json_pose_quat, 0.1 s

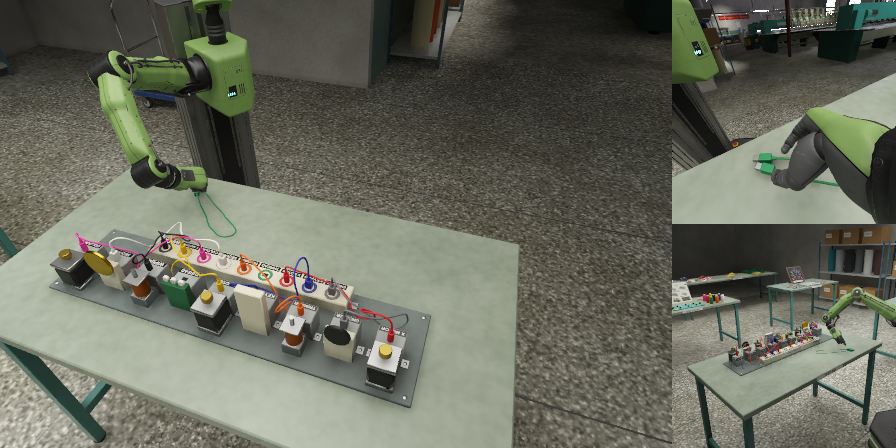R 389 -327 59, -59 13 -80, 28 96 -5, 16, tips 15 25 124, 15 69 125, 6 43 74, -10 40 66. Base. Camera 1463 -658 796, -58 48 -66, 65 76 -1
{"arm": {"position": [0.389, -0.327, 0.059], "rotation": [0.315, -0.141, -0.938, -0.020], "gripper": 0.016, "thumb": [0.015, 0.025, 0.124], "index": [0.015, 0.069, 0.125], "middle": [0.006, 0.043, 0.074], "ring": [-0.010, 0.040, 0.066]}, "base": [0.000, 0.000, 0.000]}

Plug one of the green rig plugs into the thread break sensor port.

{"arm": {"position": [0.389, -0.327, 0.055], "gripper": 0.017, "thumb": [0.015, 0.025, 0.125], "middle": [0.006, 0.044, 0.074], "ring": [-0.010, 0.041, 0.066]}, "base": [0.000, 0.000, -0.001]}
